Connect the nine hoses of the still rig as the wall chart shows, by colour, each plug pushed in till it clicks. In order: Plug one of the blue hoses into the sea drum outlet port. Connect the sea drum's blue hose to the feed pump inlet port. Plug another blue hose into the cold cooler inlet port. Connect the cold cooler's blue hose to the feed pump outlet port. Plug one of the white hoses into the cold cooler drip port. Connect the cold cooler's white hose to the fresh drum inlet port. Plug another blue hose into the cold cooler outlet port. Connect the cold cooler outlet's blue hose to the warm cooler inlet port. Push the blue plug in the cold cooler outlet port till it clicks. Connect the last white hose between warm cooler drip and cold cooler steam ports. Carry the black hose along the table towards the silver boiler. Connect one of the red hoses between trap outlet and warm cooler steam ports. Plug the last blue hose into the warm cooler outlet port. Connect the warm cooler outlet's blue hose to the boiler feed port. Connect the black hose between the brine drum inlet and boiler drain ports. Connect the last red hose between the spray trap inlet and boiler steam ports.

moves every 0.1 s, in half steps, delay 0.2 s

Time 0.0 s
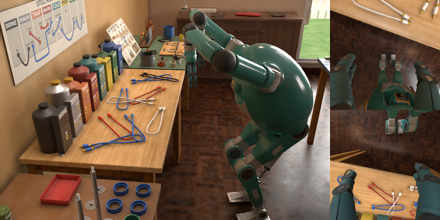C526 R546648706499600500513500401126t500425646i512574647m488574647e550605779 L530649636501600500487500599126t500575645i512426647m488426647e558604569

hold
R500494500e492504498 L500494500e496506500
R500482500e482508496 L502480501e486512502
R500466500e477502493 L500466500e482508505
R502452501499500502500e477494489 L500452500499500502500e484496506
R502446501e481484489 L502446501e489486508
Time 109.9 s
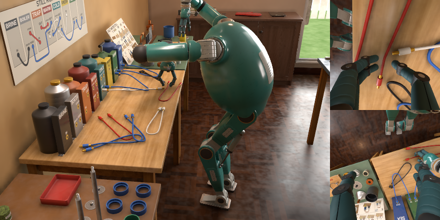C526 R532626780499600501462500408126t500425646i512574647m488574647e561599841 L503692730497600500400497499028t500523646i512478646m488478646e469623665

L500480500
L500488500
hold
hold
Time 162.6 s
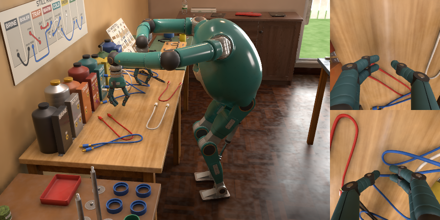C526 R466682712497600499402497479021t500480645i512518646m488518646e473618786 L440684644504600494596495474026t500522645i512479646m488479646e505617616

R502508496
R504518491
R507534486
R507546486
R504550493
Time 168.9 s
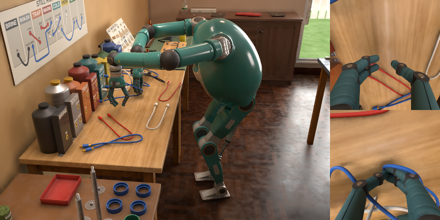C526 R460691704500600495465496407000t500499643i512508648m488508643e473623780 L440684644504600494596495474026t500522645i512479646m488479646e505618616

R497424521504506502500t500511494
R497428521502506501500m500497499
R497434519502506501500i500490496
R500456513502504501500t500508496
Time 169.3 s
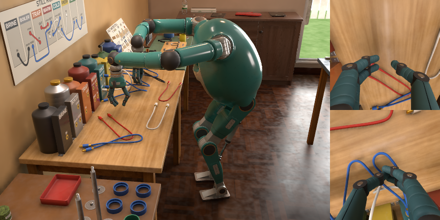C526 R460675707499600497460497409000t500501642i512502645m488509644e473614783 L440684644504600494596495474026t500522645i512479646m488479646e505617616

R500484504i500491496
Ri500491495m500496499
R498500499
R500500500t500504498i500494497m500499500
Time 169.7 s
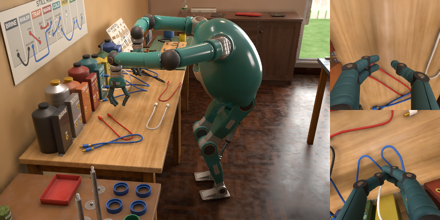C526 R460667710498600497457497410000t500501643i512502646m488509644e473611785 L440684644504600494596495474026t500522645i512479646m488479646e505617616

Rt500497500i500499499m500504501
Rt500496501i500501500m500505502
Rt500496501
Rm500502501
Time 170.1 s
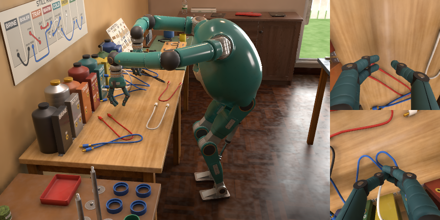C526 R460667710498600498457497410000t500500643i512502646m488511644e473611785 L440684644504600494596495474026t500522645i512479646m488479646e505617616

Rt500497501
Ri500501500
Rt500497501
hold
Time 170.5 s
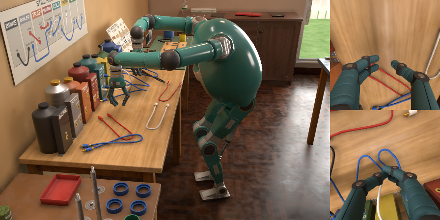C526 R460667709498600498457497410000t500499643i512503646m488513646e473611785 L440684644504600494596495474026t500522645i512479646m488479646e505617616

Rt500497501
Rt500496501i500502501
R502502501500502500500i500503501
R506504501500510500500t500491501i500508501m500502500
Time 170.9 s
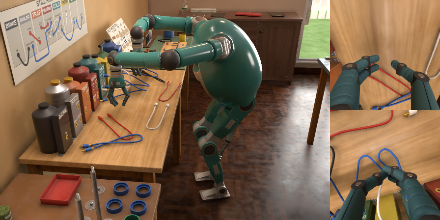C526 R460667709498600498457497410000t500498643i512503646m488513646e473611785 L440684644504600494596495474026t500522645i512479646m488479646e505617616

R511510501500520500500t500484502i500515502m500504501
R518516500500536500500t500481502i500518502m500504501
R524518501500552500500i500513501
R526520502501564498500t500494501i500506500m500502500
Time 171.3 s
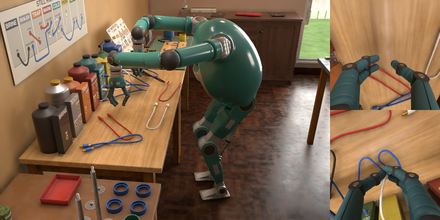C526 R462669710498600498447497415009t500488644i512511647m488516646e473612785 L440684644504600494596495474026t500522645i512479646m488479646e505617616

R524522501501572498500
R522524500501574498500e500500496
R520526501500572500500t500501500i500499499e500500496
R515526501500568500500
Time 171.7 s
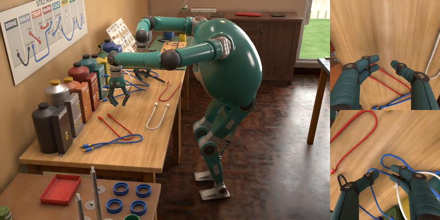C526 R467674710497600499413497451023t500478645i512520648m488518646e473613785 L440684644504600494596495474026t500522645i512479646m488479646e505617616

R511530501501562498500t500501500
R504528500500548500500t500501500
R502524501500534500500i500499500
R502520501500518500500t500501501
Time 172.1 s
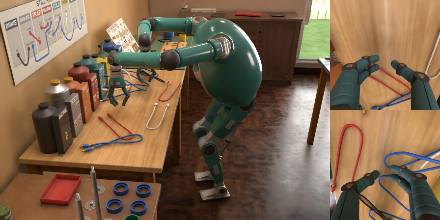C526 R470679710497600500400497493022t500479645i512519647m488518646e473615784 L440684644504600494596495474026t500522645i512479646m488479646e505617616

R500516500500508500500
R498510499
Rt500501500
R500502500
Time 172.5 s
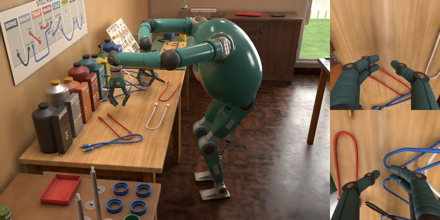C526 R470684710497600501401497510021t500480646i512518647m488518646e473617784 L440684644504600494596495474026t500522645i512479646m488479646e505617616

hold
hold
R503510495
R503524488
R503540490
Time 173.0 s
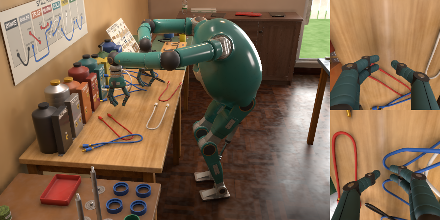C526 R470684710497600501401497511020t500481646i512518647m488518646e473618784 L440684644504600494596495474026t500522645i512479646m488479646e505617616

R502550496498498499500
R501544498
R500530500
R500516500
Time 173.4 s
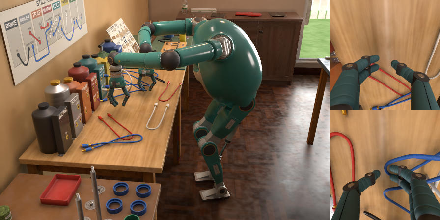C526 R471694708498600500400498510020t500481646i512518647m488518646e473624782 L440684644504600494596495474026t500522645i512479646m488479646e505618616

hold
R502508501
Rm500500501
hold
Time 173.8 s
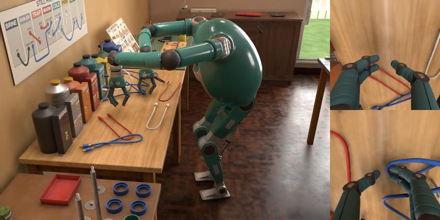C526 R470696708497600500400497509020t500481646i512518647m488518645e473625782 L440684644504600494596495474026t500522645i512479646m488479646e505617616

Rm500501502
Rt500505500i500495500m500498502
Rm500497501
Rt500505500i500495500m500497501
Rt500505500i500494500m500501501
Rt500505500i500494500
Rt500505500i500494500
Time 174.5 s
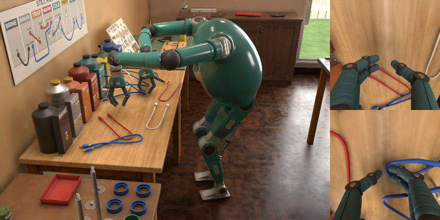C526 R470696708496600500401496509013t500486646i512515647m488516646e473625781 L440684644504600494596495474026t500522645i512479646m488479646e505618616

Rt500505500i500492499
Rt500505500i500492499
Rt500505500i500497499m500502501
Rt500505500
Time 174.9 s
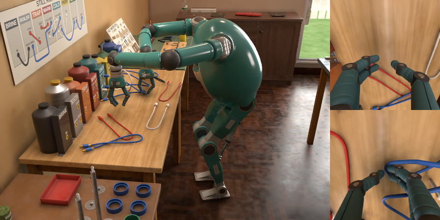C526 R470696708496600500401496510005t500492646i512512648m488516646e473625782 L440684644504600494596495474026t500522645i512479646m488479646e505618616

Rt500501500i500494498m500500501
Rt500506496i500489496m500496499
Rt500511493i500484494m500491497
Rt500515492i500482493m500488497
R506506501t500513493m500489497
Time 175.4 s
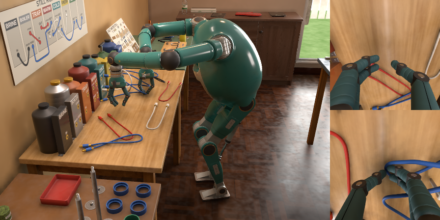C526 R470696708496600500401496510002t500495646i512512648m488516646e473625782 L440684644504600494596495474026t500522645i512479646m488479646e505617616

R506506501501500498500
hold
hold
R509500504501492498500
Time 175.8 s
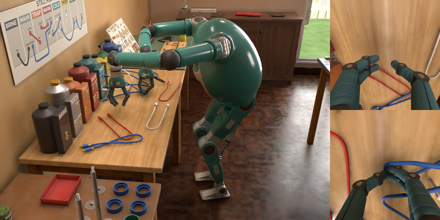C526 R470696708496600500401496510000t500499643i512510648m488514646e473625782 L440684644504600494596495474026t500522645i512479646m488479646e505617616

R511494505499482497500
R505490503498474499500e499486506
R503492499500468500500
R498494495500464500500t500507496
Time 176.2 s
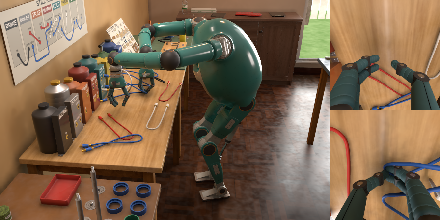C526 R471695709497600499400497501000t500502642i512508647m488509644e473623783 L440684644504600494596495474026t500522645i512479646m488479646e505617616

R495498491500464500500
R493500488500466500500
R489500486500466500500i500489495
R486500484500466500500
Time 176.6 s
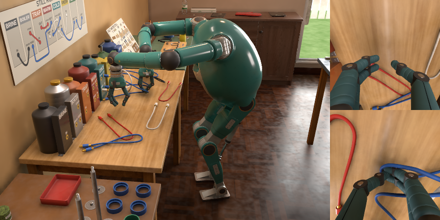C526 R470694707497600499403497475000t500502642i512505646m488509644e473623781 L440684644504600494596495474026t500522645i512479646m488479646e505617616

R486500484500468500500
R486500487500474500500
R489500490500482500500
R494500495499490502500
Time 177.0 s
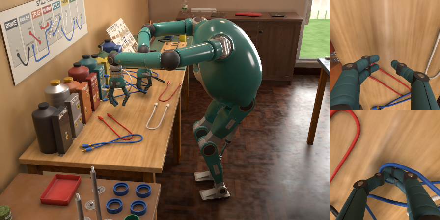C526 R467694704498600499412497452000t500502642i512504646m488509644e473623778 L440684644504600494596495474026t500522645i512479646m488479646e505617616

R499500497
hold
hold
R497498501500486500500t500505497i500492496m500497499
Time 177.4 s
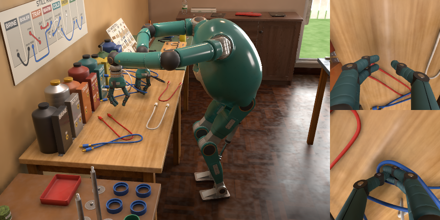C526 R466694703497600498415497447000t500502642i512504646m488509644e473623777 L440684644504600494596495474026t500522645i512479646m488479646e505617616

R496496503500470500500t500494501i500502499m500502501
R495496506500460500500t500481503i500512500m500509502e499492506
R494496508500454500500t500478504i500516501m500511503e498492508
R494496508500452500500t500480504m500509502e499494511
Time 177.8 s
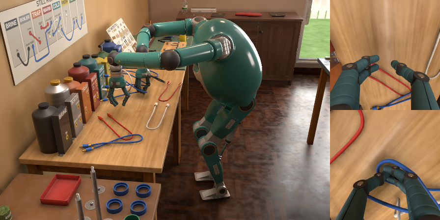C526 R465693703498600498424497435000t500500642i512505646m488510645e473623778 L440684644504600494596495474026t500522645i512479646m488479646e505617616

R493498510500452500500t500485502i500513501
R491498509500450500500t500486502i500512501
R493500510500450500500t500486502i500512501
R495500511500452500500t500486503i500513502
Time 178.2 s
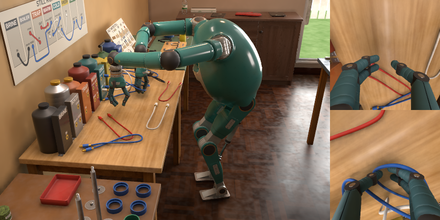C526 R464692705498600497449497414013t500486644i512514646m488519647e473622780 L440684644503600494596495474026t500522645i512479646m488479646e505617616

R495502511500452500500t500486503i500513502
R498502508500460500500t500486504
R503502504502470501500t500486504i500512502
R506502501502482501500t500486504
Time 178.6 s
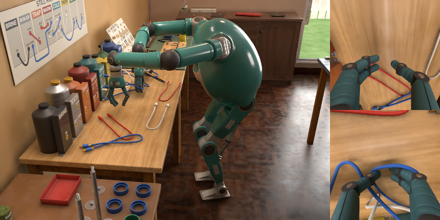C526 R461692708500600496485496401021t500481644i512518646m488520647e473623783 L440684644504600494596495474026t500522645i512479646m488479646e505618616

R508504497502490501500
R510504498502492501500t500487503
Ri500511502
hold
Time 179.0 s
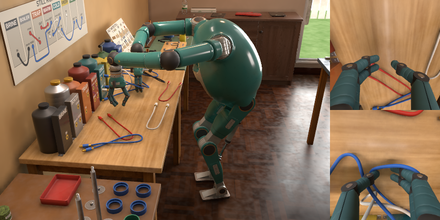C526 R460692709501600496495496400023t500479645i512519646m488519647e473623784 L440684644504600494596495474026t500522645i512479646m488479646e505618616

Rm500502500
R511504496504498502500t500497502i500501501m500496500
R512502495504510502500t500507501i500496500m500495500e500492491
R512500495502522501500t500504501i500495500m500495500e500490491
R510500494502532501500t500504501i500494500m500495500
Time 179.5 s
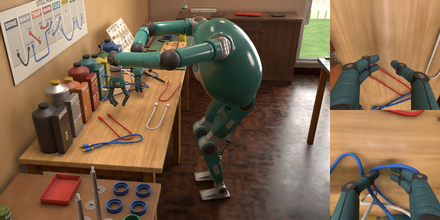C526 R460692709501600496493496400021t500481645i512519647m488518647e473622784 L440684644504600494596495474026t500522645i512479646m488479646e505618616

R507498495504540502500t500503500i500495500m500496500
R507496495504542502500t500505498i500496498m500495498
R505492494502544501500t500511496i500492497m500491497
R503490495500544500500t500512495i500492496m500490496
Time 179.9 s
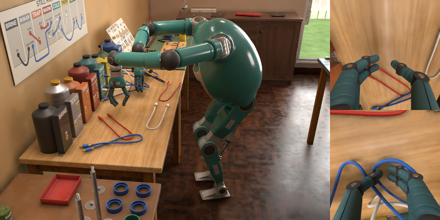C526 R462691708499600497466497406006t500488645i512511647m488512647e473621782 L440684644504600494596495474026t500522645i512479646m488479646e505617616

R504490495500544500500t500508497i500494498m500493498
R505492494501544498500t500493503i500504502m500504502
R505492494501542498500e500490491
R504494497500526500500m500505502
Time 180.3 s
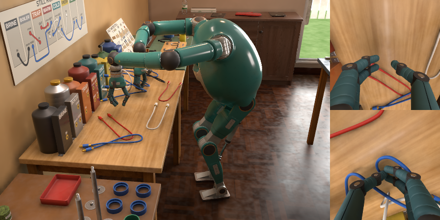C526 R463689706498600497437497422000t500497642i512506644m488505644e473621781 L440684644504600494596495474026t500522645i512479646m488479646e505617616

hold
hold
R498490499500514500500t500497500i500502500m500502500
R498480499500530500500t500489500i500510500m500510500
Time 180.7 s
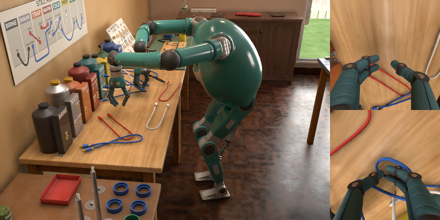C526 R463688706498600498425497433004t500489645i512510646m488510646e473619781 L440684644504600494596495474026t500522645i512479646m488479646e505618616

R496472500500548500500
R496472500501566498500
R496478500501574498500
R496486500503574499500e501484494
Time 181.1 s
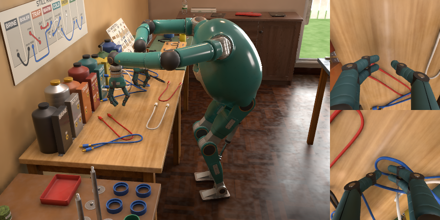C526 R463683706497600498410497457021t500480645i512518646m488518646e473617781 L440684644504600494596495474026t500522645i512479646m488479646e505617616

R496492500502574501500e501486494
R494494499500574500500e501492494
R496496500500574500500
R496500500501574498500
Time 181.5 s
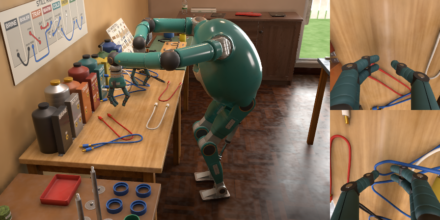C526 R462680706497600500401497513025t500478645i512520646m488520647e473614779 L440684644504600494596495474026t500522645i512479646m488479646e505618616

R496502500501576498500
R496504500500574500500
R494508499502572501500e501498494
R493510501503568499500e501498494
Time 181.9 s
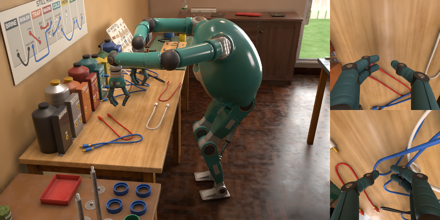C526 R461680706498600501424497565025t500478645i512520646m488520647e473615778 L440684644504600494596495474026t500522645i512479646m488479646e505618616

R496508500500552500500e501500498
R498506499500536500500
R500504500500518500500
R499502502500508500500
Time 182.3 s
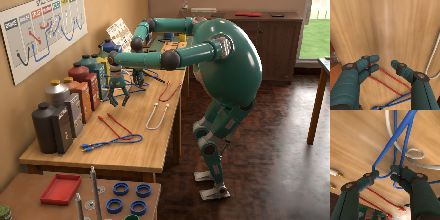C526 R460682706498600503460497592025t500478645i512520646m488520647e474614777 L440684644503600494596495474026t500522645i512479646m488479646e505617616

hold
R500500500
hold
hold
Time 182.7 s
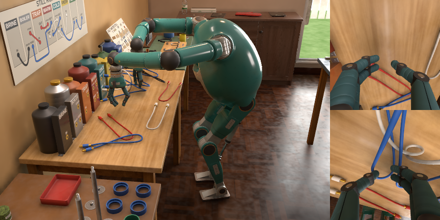C526 R459682706498600503466497594025t500478645i512520646m488520647e474615777 L440684644504600494596495474026t500522645i512479646m488479646e505617616

R493508501500498500500t500501500i500499500m500498500
R485516504500496500500t500506498i500496499m500495498
R487524505500496500500t500502500i500499500m500498500
R492530503500496500500t500507498i500495499m500495499
R495532506500496500500t500498501i500501501m500502501
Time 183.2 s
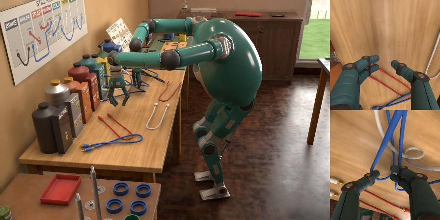C526 R457686707498600503464497593019t500482644i512518646m488517646e473617777 L440684644504600494596495474026t500522645i512479646m488479646e505617616

R494530513500496500500i500502501
R495522515
R496514513500498500500i500504501
R497508510
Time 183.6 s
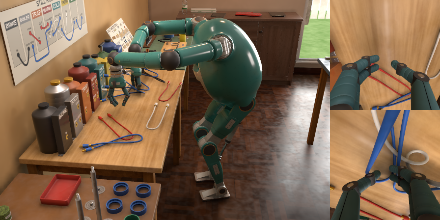C526 R456692709498600503461497592020t500480645i512517646m488518646e473620779 L440684644504600494596495474026t500522645i512479646m488479646e505617616

hold
R499502502i500503501
R499502502
hold
Ri500503501
hold
